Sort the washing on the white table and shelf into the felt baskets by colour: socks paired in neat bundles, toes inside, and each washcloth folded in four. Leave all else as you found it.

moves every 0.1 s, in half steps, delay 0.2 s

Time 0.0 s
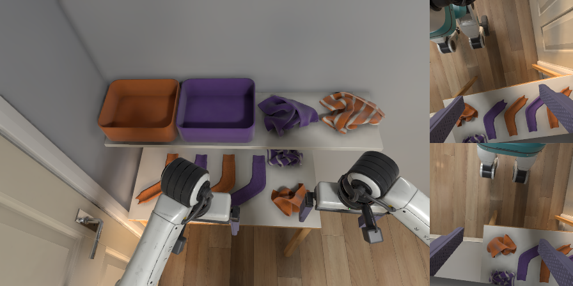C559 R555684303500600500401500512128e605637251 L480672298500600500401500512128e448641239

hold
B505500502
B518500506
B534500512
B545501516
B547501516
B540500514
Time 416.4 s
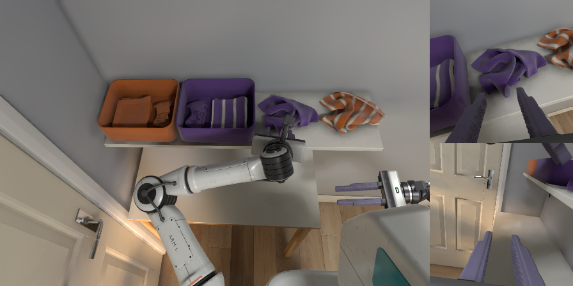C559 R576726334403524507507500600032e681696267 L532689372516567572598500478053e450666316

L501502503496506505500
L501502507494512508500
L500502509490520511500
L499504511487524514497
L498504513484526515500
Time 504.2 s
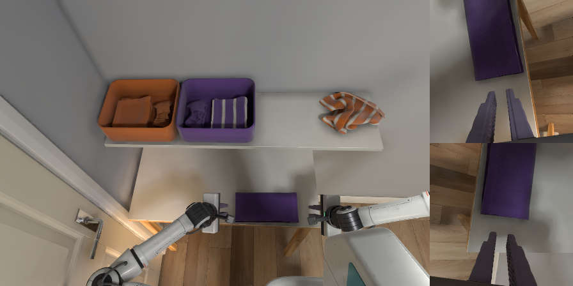C559 R567774337485591538506462592018e641673308 L487774341526590535494538408018e414701267

R515488501500496509500 L520496505492476498500
R520486501499496511503 L523496507492470498505
R520482501499496511500 L525496503490468497500
R518482500499496511500 L525496503489468499503
R519484498499496511500 L526496506489468499500e523480553
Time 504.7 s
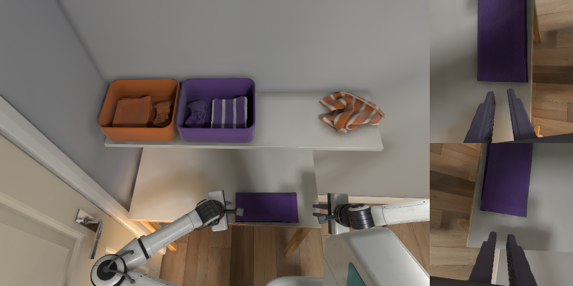C559 R571771337477590537506463593018e652673302 L492773342520592533517530406023e417698278

R520484501499496511500 L526496506490466497500e525478550
R520482501499496511500e549518464 L524494505492466498500
R518482500499496511500e551526464 L525496503489468499503
R519484498499496511500e545526462 L527496504490468497500
R518484500499496511503e541526462 L527496504490468497500
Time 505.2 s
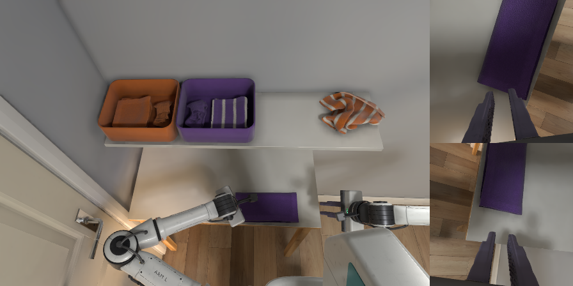C559 R577766337466587535507465593021e665677292 L499772343511595529546521414028e425693292

R518482500499496511500e540524459 L525494503490468497500
R520482501499496511504e535522459 L527494504490468497504
R520484501499496511500 L527496504489466499500
R520484501501496512500 L527498504489466499503
R519482502501496512500 L527506504490468497500
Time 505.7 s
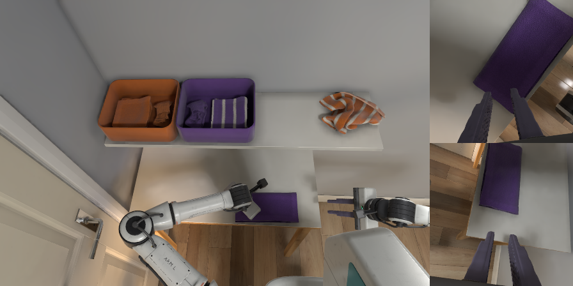C559 R582761337455583533506466594025e676683281 L506771344504597522571512431032e435690304

R517480506500496509500 L530512506492468498500
R514480507500496509503 L532516507492468498500
R516480508501496512500 L532518507490468497505
R516480508501496512500 L531518504490468497500
R515480510500496509500 L532518507490468497503
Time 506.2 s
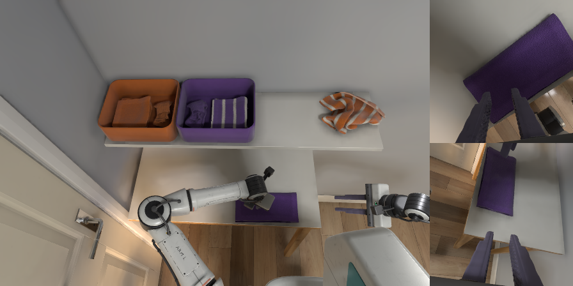C559 R587755338446578532506466594028e681688271 L515774346500599513590505456040e445691313

R514480509500496509500 L532520507490468497500
R515480510501496512500 L532518507490468497500
R516480508501496512503 L533518505490468497500
R516480508499496511500 L530518506492470498503
R514480509500498509500 L521528503494480499500
